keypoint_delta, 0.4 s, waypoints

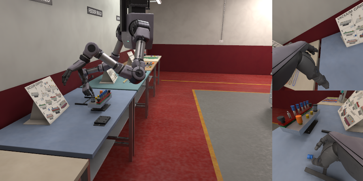R -406 573 2081, 54 84 3, -15 13 -98, 16, tips 15 25 124, 22 68 125, 5 44 74, -11 40 66, -27 38 59. L -357 280 1308, 0 100 0, 95 0 30, 96, tips 15 12 123, 26 -105 124, 5 -106 125, -16 -106 122, -40 -102 103. Base. Camera 615, 0 24 97, 100 -1 0

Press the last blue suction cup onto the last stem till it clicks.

R507513502501499503498500494t500501500i500500501m500500500r500500500l500500500 Li500500500m500500500 B500500500
